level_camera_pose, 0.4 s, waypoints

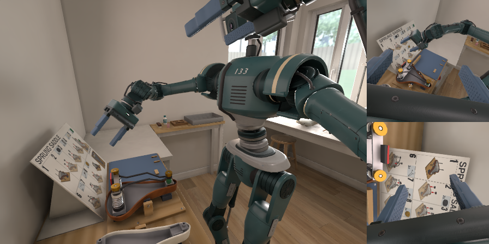R -271 205 544, -56 69 -46, -43 -71 -55, 70. L 59 -69 357, -67 32 67, 71 3 70, 110. Base. Camera 480, -1 28 96, 100 2 0
R432551386444569454457429445070 L515483339433532567571503570110 B500500500

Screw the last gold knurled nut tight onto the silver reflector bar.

R431550388441564451460424448070
